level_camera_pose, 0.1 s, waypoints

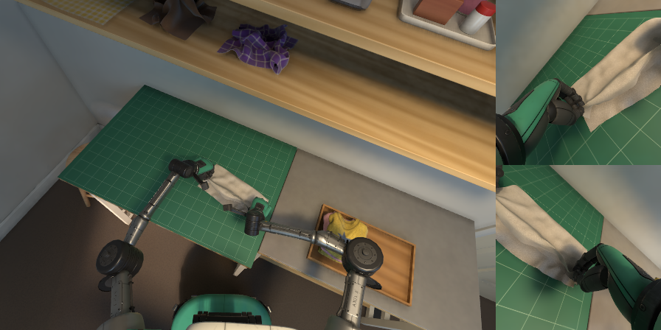R 138 975 315, 0 100 0, 42 1 91, 0, tips 15 46 121, 20 58 125, 4 55 124, -13 52 122, -27 54 109. L -69 972 463, -1 100 -3, -65 -3 -76, 0, tips 16 -46 122, 22 -57 125, 5 -53 124, -13 -50 121, -27 -52 110. Base. Camera 1007, 10 87 48, 99 -12 0
R535744329500600500542501591000t500500500i500500500m500500500r500500500l500500500 L483743366499600497435497424000t500500500i500500500m500500500r500500500l500500500 B500500500

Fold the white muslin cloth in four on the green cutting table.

R535745328499600498542502591000t503515493i500487495m500497498 L483745365500600498435499424000t501483492i499513495m500504498
